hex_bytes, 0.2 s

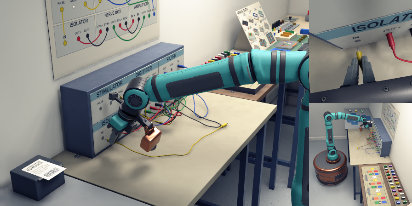R -155 693 1359, -42 87 26, 52 0 85, 10. Camera 760, -1 38 93, 100 2 0

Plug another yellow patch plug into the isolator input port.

8048147F6800800800FF3
